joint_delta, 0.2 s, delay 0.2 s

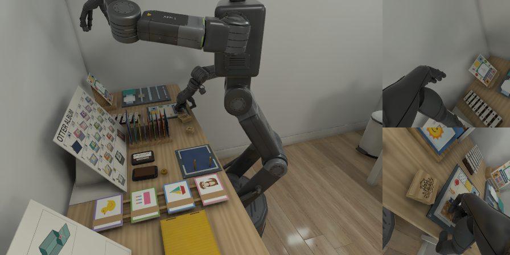R joints -3 33 -54 130 -11 -85 36, 235 -122 810, -5 -25 -97, 93 34 -14, 27, tips 16 18 106, 16 76 108, 6 44 73, -10 40 65, -22 40 56. L joints 99 11 -66 75 60 -95 55, 562 -6 1268, 1 -5 -100, -100 6 -1, 96, tips 15 12 123, 21 -106 124, 4 -106 125, -13 -107 122, -28 -104 102. Torso joints 385. Base. Camera 30 986 1419, 14 -83 -54, -99 -13 -5

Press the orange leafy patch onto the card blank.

R496500500487498514505499t500500500i500500500m500500500r500500502l501499503 L500500500499500500500500 B500500500
